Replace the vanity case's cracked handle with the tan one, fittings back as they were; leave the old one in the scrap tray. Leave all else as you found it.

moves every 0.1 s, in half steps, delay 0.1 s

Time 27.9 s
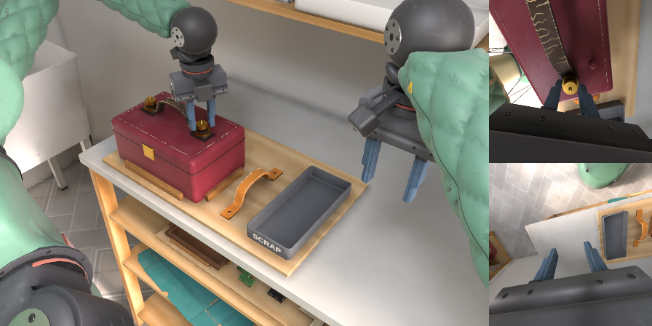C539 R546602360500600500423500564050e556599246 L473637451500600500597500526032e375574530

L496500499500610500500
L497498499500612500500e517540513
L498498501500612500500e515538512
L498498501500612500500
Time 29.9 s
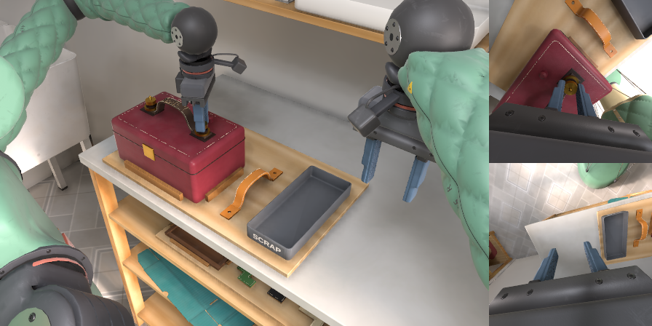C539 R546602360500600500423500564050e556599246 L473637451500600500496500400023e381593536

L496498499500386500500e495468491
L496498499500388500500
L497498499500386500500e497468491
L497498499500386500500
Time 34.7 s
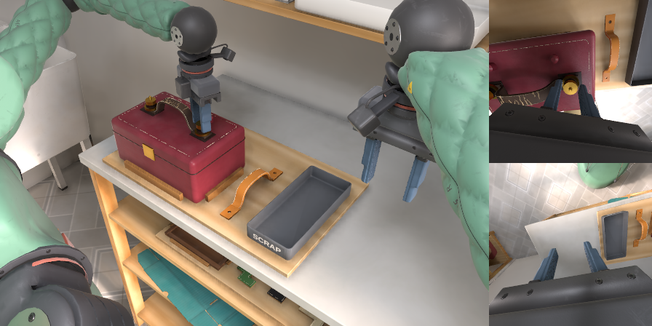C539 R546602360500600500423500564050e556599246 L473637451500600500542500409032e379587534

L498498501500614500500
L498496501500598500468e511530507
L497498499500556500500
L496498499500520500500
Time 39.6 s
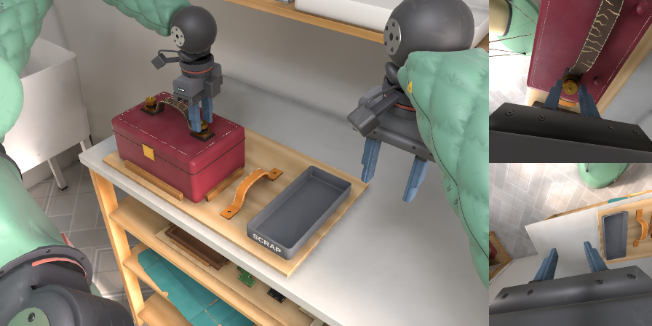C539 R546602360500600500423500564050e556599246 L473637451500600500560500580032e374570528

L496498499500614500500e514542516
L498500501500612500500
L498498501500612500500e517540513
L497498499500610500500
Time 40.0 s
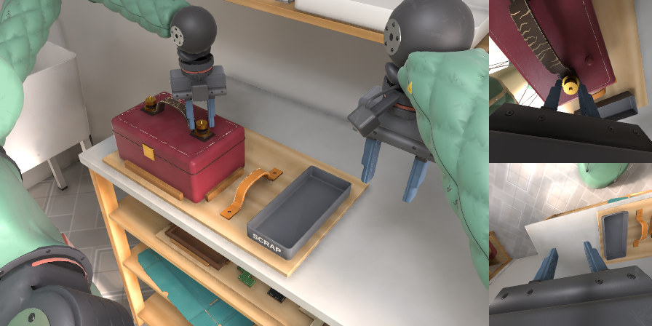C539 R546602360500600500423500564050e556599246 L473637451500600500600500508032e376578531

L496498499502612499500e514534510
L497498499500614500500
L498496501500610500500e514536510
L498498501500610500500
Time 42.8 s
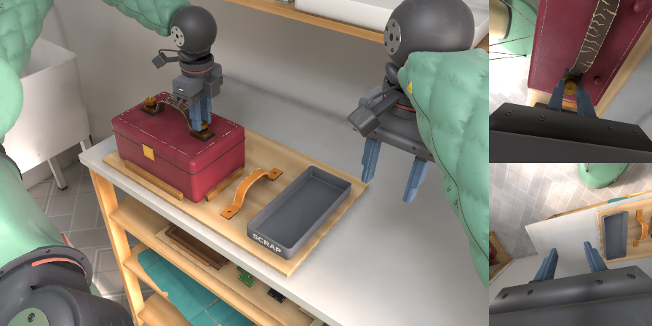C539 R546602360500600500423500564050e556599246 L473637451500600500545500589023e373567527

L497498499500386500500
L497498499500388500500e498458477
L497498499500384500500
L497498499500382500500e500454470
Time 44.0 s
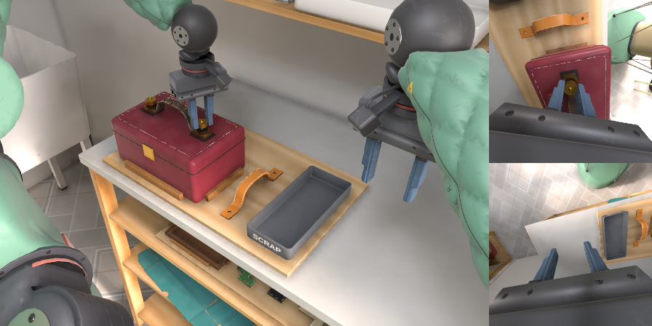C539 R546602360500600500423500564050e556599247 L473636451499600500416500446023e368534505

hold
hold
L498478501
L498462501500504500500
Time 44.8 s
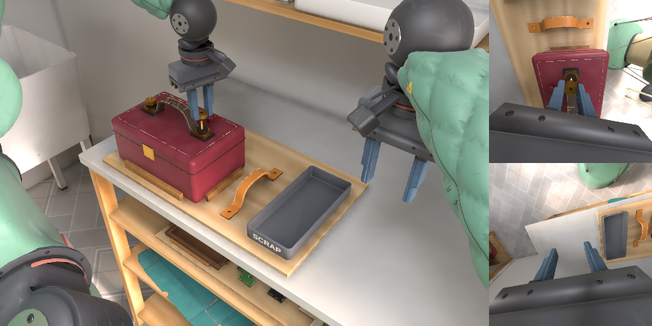C539 R546602360500600500423500564050e556599247 L473630451500600500415500447023e366534505

L520498514500600500500e530556545
L522498514500606500500e532558544
L522498514500608500500e533558541
L520498514500604500500e532554538
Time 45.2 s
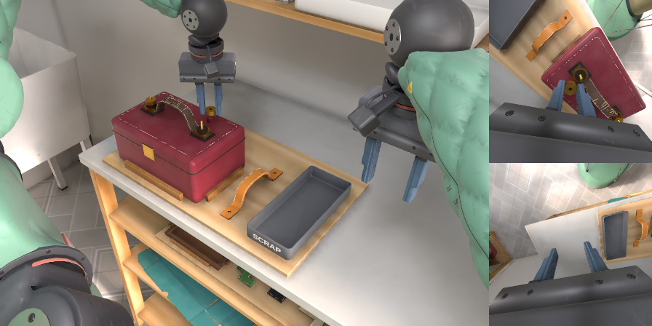C539 R546602361500600500423500564050e556599247 L478630454500600500401500515023e371544513

L519498512500598500500e530552532
L517502511500586500500e528546526
L511518507500562500500e526538521
L506534504500538500500e525532517
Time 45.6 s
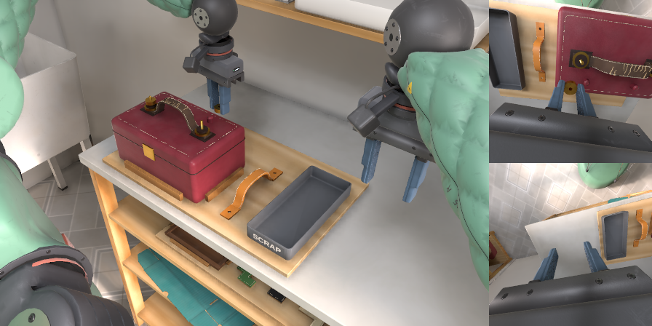C539 R546602360500600500423500564050e556599247 L483630457500600500435500576023e375554520

L501542502499518498500e522528514
L498544501e521524512
L496534501
L496522499
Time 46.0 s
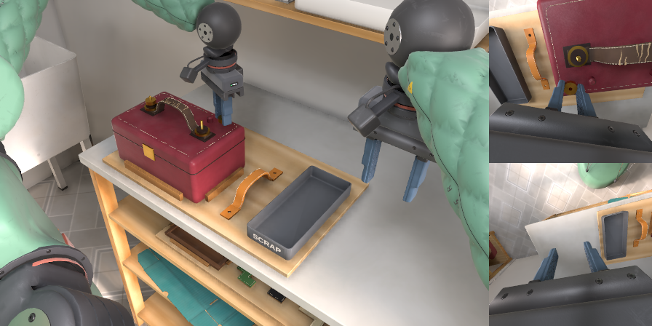C539 R546602360500600500423500564050e556599246 L484639457500600500450500586023e378560522

L497508499
L497500499
hold
hold
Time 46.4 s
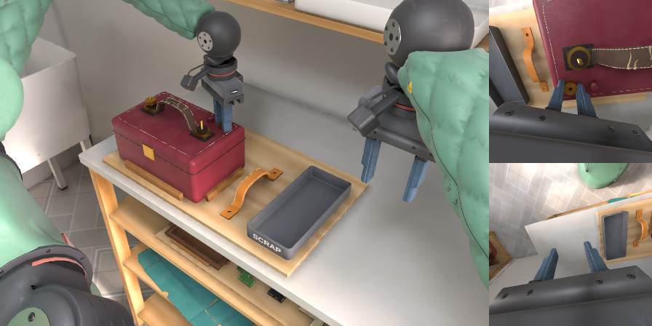C539 R546602360500600500423500564050e556599246 L484642457500600500449500586023e379561523

L496500501500500500512
hold
hold
hold
L497484499
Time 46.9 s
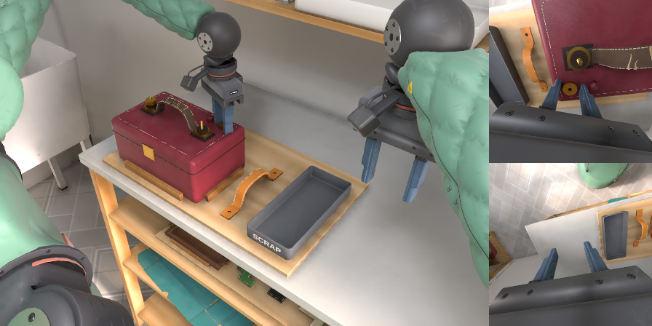C539 R546602360500600500423500564050e556599246 L484643458500600500450500586035e379561523

L497464499
L497448499500504500510
L495444498500510500500e497486491
L488454496500524500500e496494495
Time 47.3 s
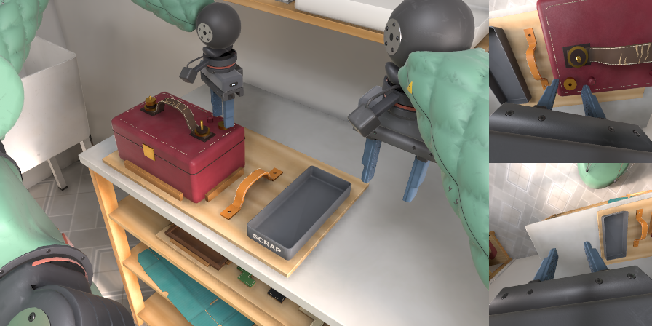C539 R546602360500600500423500564050e556599246 L484636457500600500450500587045e378559522

L480476492500546500500e498512507
L475494488500570500500e500528517
L467500484500592500500e501538521
L466498480500598500500e501540521
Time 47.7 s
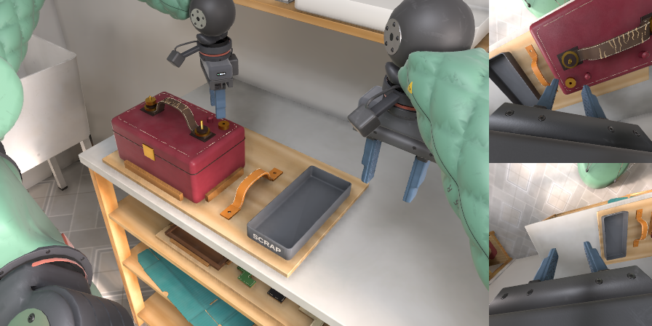C539 R546602360500600500423500564050e556599246 L481631456500600500481500598045e375560523

L466496480500598500500e500538519
L469504483500584500500e501536516
L475514488500566500500e505534515
L485528493500540500500e511530513
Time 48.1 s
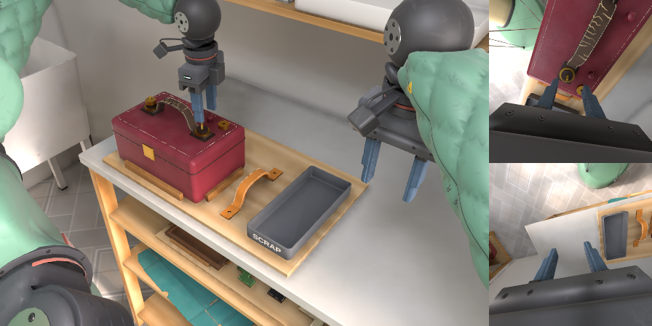C539 R546602360500600500423500564050e556599246 L474631452500600500548500588045e373567527

L492538496500516500500e514526510
L496540499e515522507
L498528501
L498514501
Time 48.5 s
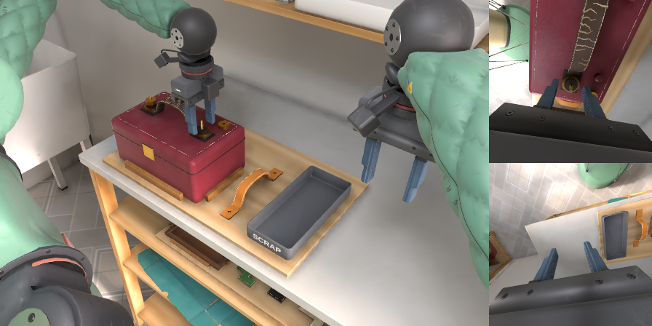C539 R546602360500600500423500564050e556599246 L473639451500600500563500578045e375572529

L496506499
L496500499500500500460
L498498501500500500460
L498498501500500500460
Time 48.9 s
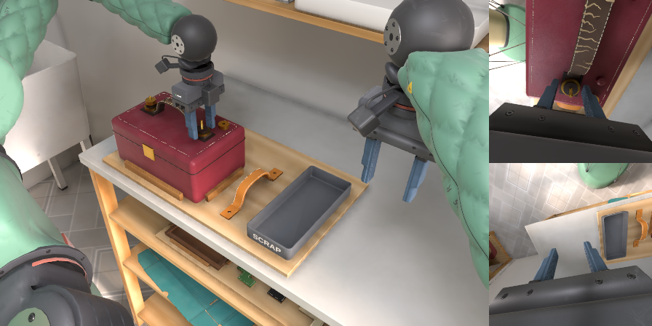C539 R546602360500600500423500564050e556599246 L472641451500600500563500578045e375573530

L498498501500500500466
hold
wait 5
L497478499
L497458499
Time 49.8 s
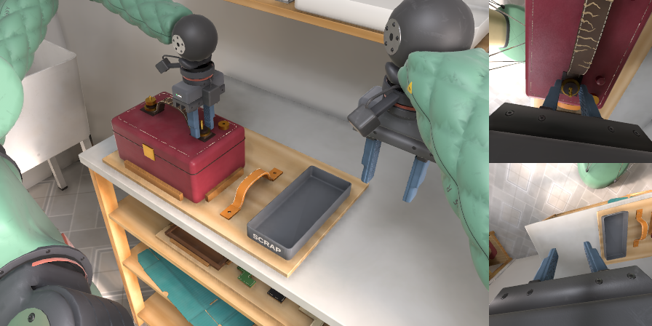C539 R546602360500600500423500564050e556599246 L473641451500600500563500578034e375573530

L496450499
L492454496e495484493
L484470484e497484492
L475486471e502488495
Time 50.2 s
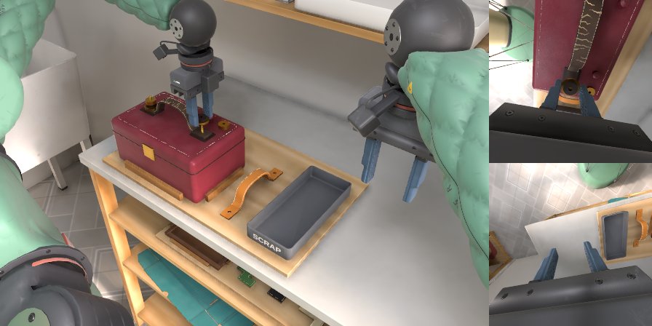C539 R546602360500600500423500564050e556599246 L472632450500600500563500578034e373570528

L464496457e505490496
L461500454e505492496
L469518464e509502501
L480536479e515514506
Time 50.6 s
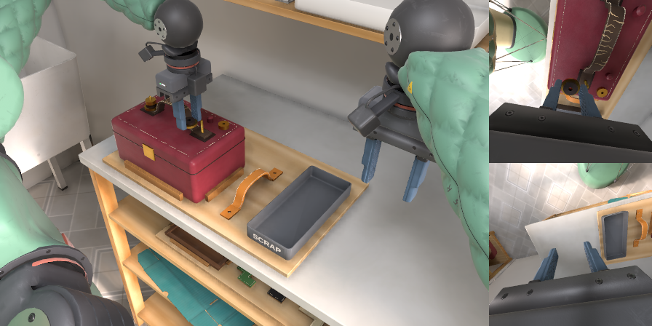C539 R546602360500600500423500564050e556599246 L466631443500600501563500578034e373566527

L491544493e518520509
L496544499e516522509
L498532501
L497520499
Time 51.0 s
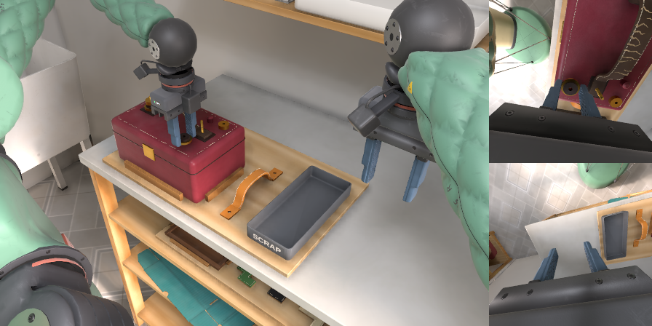C539 R546602361500600500423500564050e556599247 L464640440500600500563500578034e375569528

L497508499
hold
hold
hold
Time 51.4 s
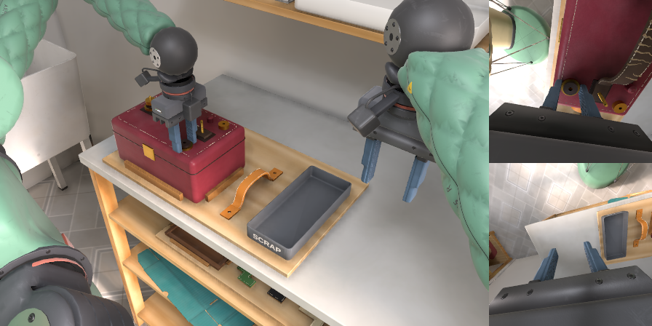C539 R546602360500600500423500564050e556599246 L464643440500600500563500578034e376570528

L496498499499500498510
hold
L498498501500500500500
L498498501
L497486499
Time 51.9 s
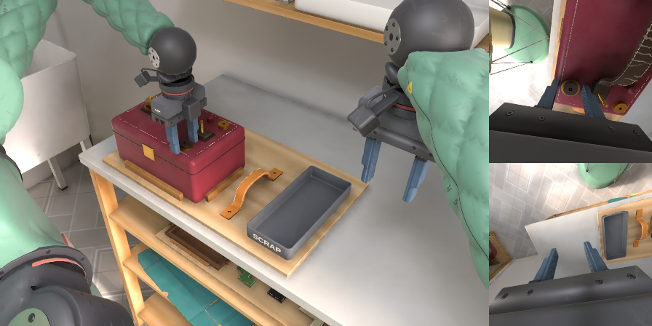C539 R546602360500600500423500564050e556599247 L464643440500600500563500578044e376571528

L497464499
L498444501
L496434501e488476489
L494442506500512500489
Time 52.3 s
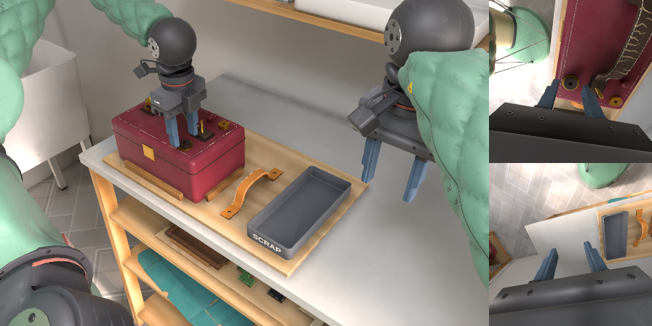C539 R546602360500600500423500564050e556599247 L464636440500600500563500578044e374568527

L487460513500530500500
L480482528500554500500
L472494541500578500500e464550525
L466498548500590500500e458556525
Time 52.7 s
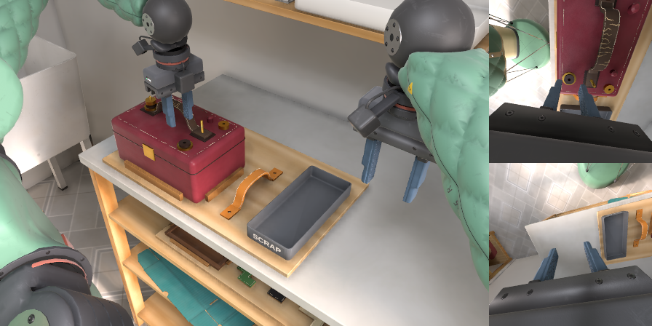C539 R546602360500600500423500564050e556599247 L462628443500600500579500562033e369569528

L464498548500596500500e455560524
L464498548500600500500e455562522
L464498548500602500500e453560518
L464498548502602499500e452554514
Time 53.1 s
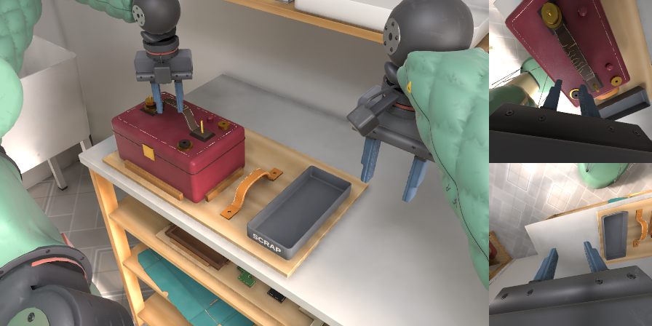C539 R546602360500600500423500564050e556599246 L455628453500600500600500497033e358581533

L464500548502600499500e453554512
L465498550501600502500e455552509
L465498550501600502500e454550507
L466498550500602500500e453546504
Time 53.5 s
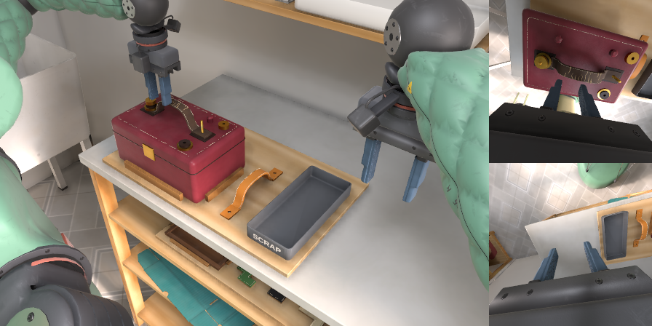C539 R546602360500600500423500564050e556599246 L448628464500600500572500430033e347592536

L467498545500598500500e454544503
L466502543500590500500e460542499
L474508536500572500500e464534500
L481520526500550500500e474526498
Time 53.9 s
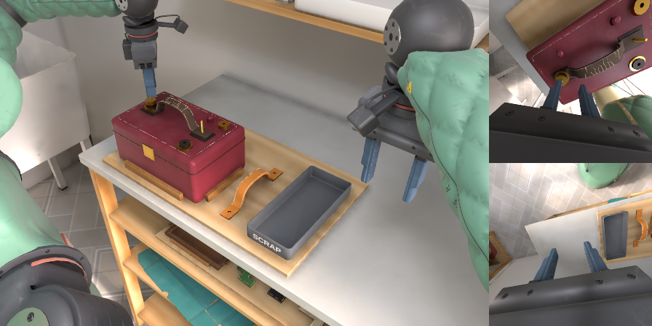C539 R546602360500600500423500564050e556599246 L441628474500600500508500400033e336601536

L489532512502526499500
L496540501
L499534498500502500500
L497522499
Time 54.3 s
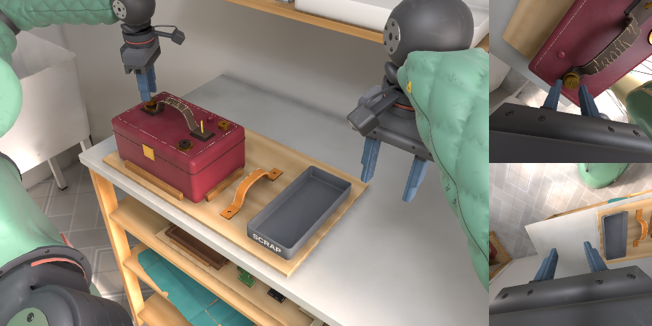C539 R546602360500600500423500564050e556599246 L439635478500600500485500401033e331606536

L497508499
L497500499500498500467
hold
hold
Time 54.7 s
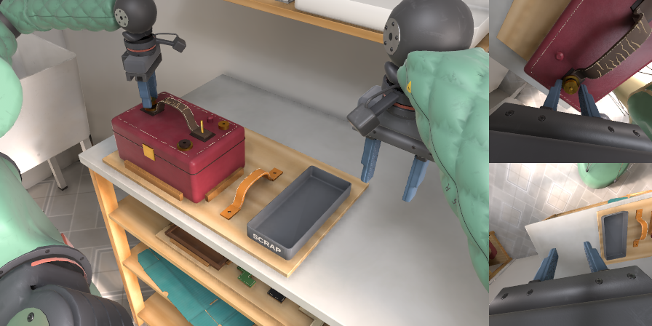C539 R546602361500600500423500564050e556599246 L439638478500600500485500401033e331608536

hold
hold
hold
L500498500500454500500
L500498500500408500500e502488499
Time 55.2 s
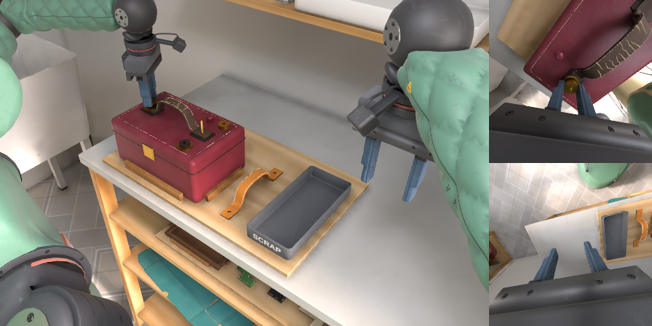C539 R546602360500600500423500564050e556599246 L439638478500600500488500401024e331608536

L500498500501390497500
L500498500502388499500
L498498501500388500500e501488497
L498498501500388500500
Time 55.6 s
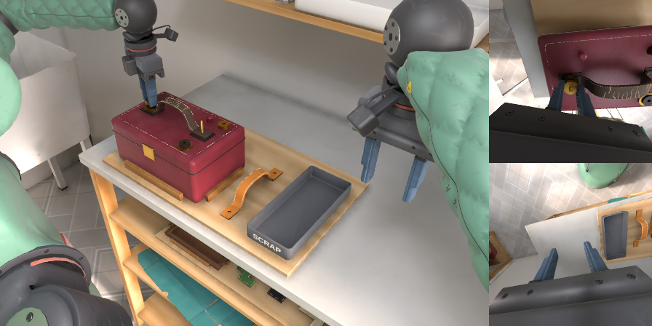C539 R546602360500600500423500564050e556599246 L439638477500600500564500423023e330605536

L498498501502388499500e499486498
L498498501502386499500
L498498501500386500500e501486497
L498498501500388500500
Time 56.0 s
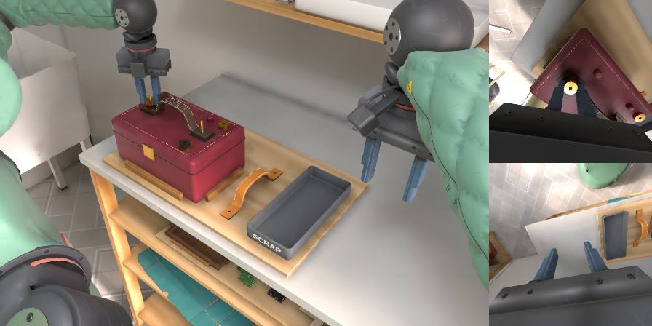C539 R546602360500600500423500564050e556599246 L440638477500600500600500495023e329602535

L498498501500386500500e499482496
L498498501500390500500
L496498501500386500500
L496498501500386500500e501490497
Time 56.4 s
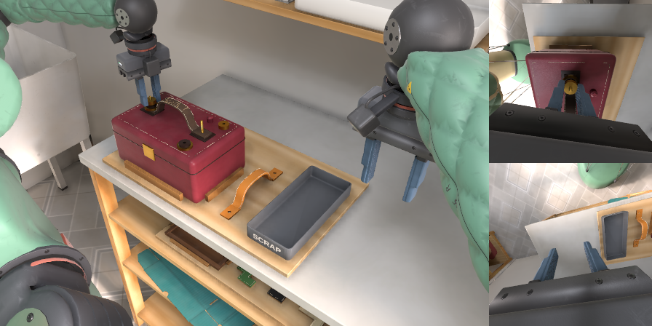C539 R546602360500600500423500564050e556599246 L440638477500600500571500571023e328599534

L496498501500390500500
L496498501500388500500e499484496
L496498499500388500500
L496498499500386500500
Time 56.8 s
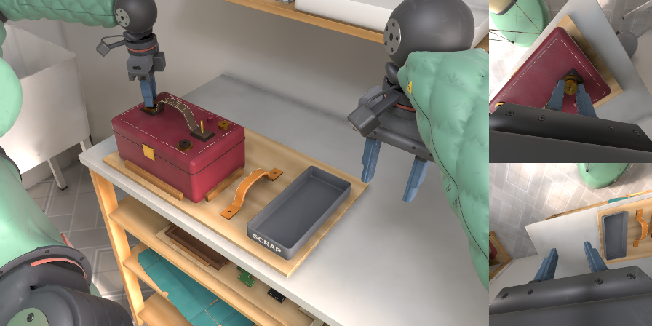C539 R546602360500600500423500564050e556599246 L440638478500600500495500600023e327596533

L496498499500390500500e505486496
L496498499500388500500
L496498499500388500500e502482495
L497498499500388500500
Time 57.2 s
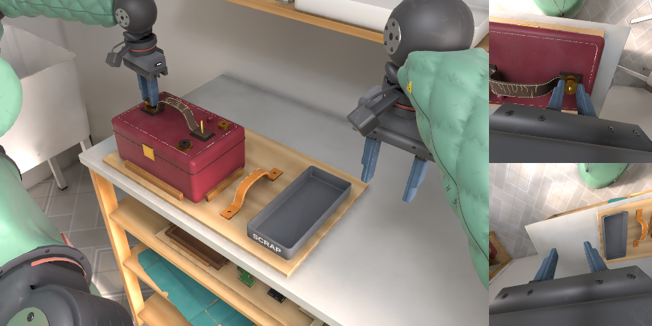C539 R546602360500600500423500564050e556599246 L440638478500600500423500564023e326593532

L497498499500388500500
L497498499500390500500e503484497
L497498499500392500510
L497498499500424500509
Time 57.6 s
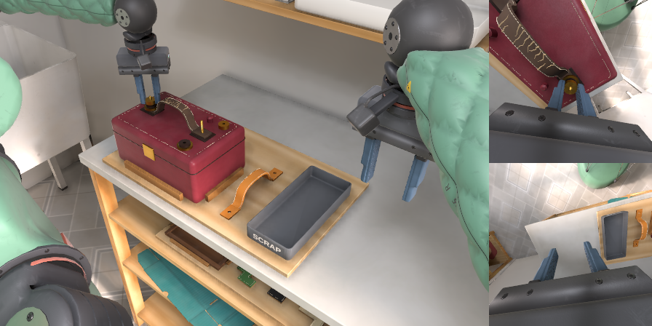C539 R546602361500600500423500564050e556599246 L440638478500600500401500487023e326590531

L497498499500468500500
hold
L497498499500504500500
L497498499500538500500e505502502
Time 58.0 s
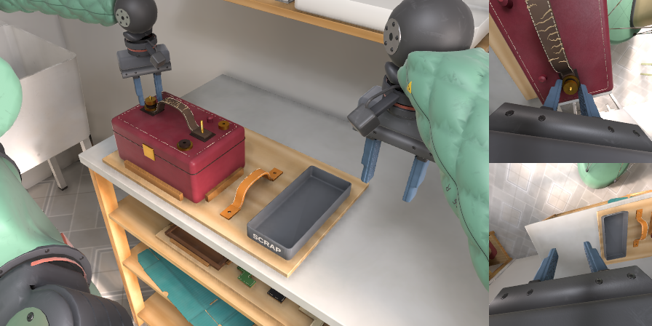C539 R546602360500600500423500564050e556599246 L440638478500600500407500464032e326589531

L497498499500582500500
L498498501500604500500e509516507
L498498501500612500500
L497498499500612500500e509516507
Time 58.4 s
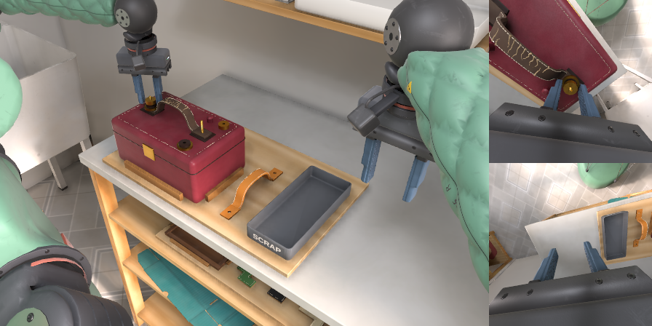C539 R546602360500600500423500564050e556599246 L440638478500600500403500523032e326591531

L497498499500612500500
L497498499500614500500e508512506
L498498501500612500500
L498498501500612500500e508512506
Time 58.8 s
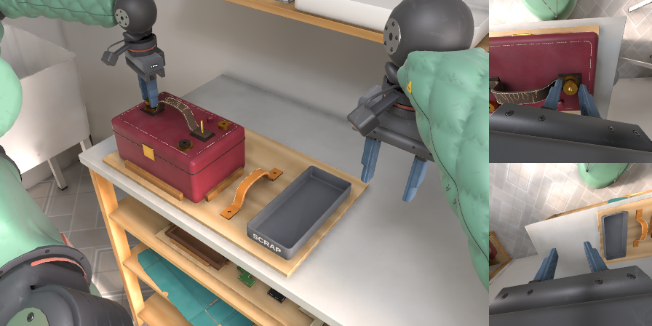C539 R546602360500600500423500564050e556599246 L439638478500600500451500587032e327594532

L497498499500612500500
L497498499500612500500
L497498499500612500500e510512505
L497498499500614500500
